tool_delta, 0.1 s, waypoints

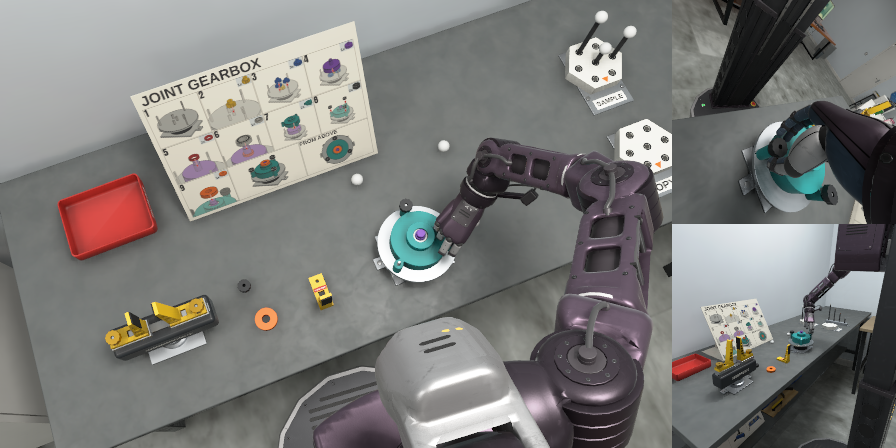R 219 1105 342, -1 100 0, -58 0 -81, 31, tips 12 18 104, 20 61 105, 6 61 106, -8 34 56, -18 33 49. Base. Camera 1207, 0 95 32, 100 0 0

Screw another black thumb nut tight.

R500500500500501463498t500503500i500498500m500497500r500500500l500500500 B500500499
